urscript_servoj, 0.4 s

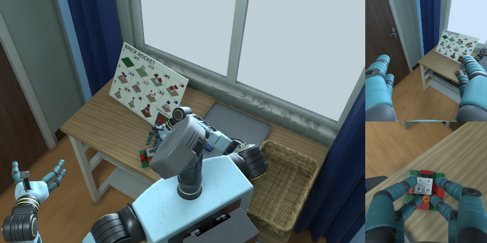R joints 31 22 -27 71 68 -75 23, 547 -117 68, 11 63 -77, 98 -18 -1, 27, tips 19 -21 131, 19 22 131, -19 13 132, -19 -13 133. L joints 2 42 69 144 99 -93 88, 346 341 512, 87 -40 -27, -43 -90 -6, 112, tips 19 66 131, 19 -66 131, -19 -66 131, -19 66 131. Torso joints 773. Base. Camera -403 297 1467, 55 -33 -76, -51 -86 0
servoj([0.5335, 0.3865, -0.4707, 1.2472, 1.1843, -1.3087, 0.3946]) # right
rq_move(194) # right
set_thumb([0.019, -0.021, 0.131]) # right
set_index([0.019, 0.022, 0.131]) # right
set_middle([-0.019, 0.013, 0.132]) # right
set_ring([-0.019, -0.013, 0.133]) # right
servoj([0.0263, 0.7273, 1.2012, 2.5053, 1.7199, -1.6193, 1.5402]) # left
rq_move(0) # left
set_thumb([0.019, 0.066, 0.131]) # left
set_index([0.019, -0.066, 0.131]) # left
set_middle([-0.019, -0.066, 0.131]) # left
set_ring([-0.019, 0.066, 0.131]) # left
set_torso([0.773])
set_base([0.000, 0.000, 0.0000])

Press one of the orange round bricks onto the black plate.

servoj([0.5337, 0.3824, -0.4718, 1.2336, 1.1843, -1.3033, 0.3850]) # right
set_middle([-0.019, 0.000, 0.127]) # right
set_ring([-0.019, 0.000, 0.128]) # right
servoj([0.0260, 0.7285, 1.1990, 2.5045, 1.7184, -1.6178, 1.5405]) # left
